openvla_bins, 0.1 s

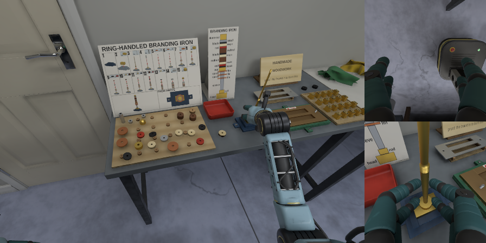R 294 -39 684, 16 -21 96, 98 14 -13, 11, tips 19 -14 131, 19 14 131, -19 18 132, -19 -16 132. L -402 336 389, 0 71 71, 98 -15 15, 112, tips 19 66 131, 19 -66 131, -19 -66 131, -19 66 131. Base. Head -12 45. Camera 1302, 0 -71 -71

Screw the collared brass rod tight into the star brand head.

128 128 128 128 128 128 27 128 128 128 128 128 128 128 128 128 128 128 128 128 128 128 128 128 128 255 128 128 128 128 128 128 128 128 128 128 128 128 128 128 128 128 128
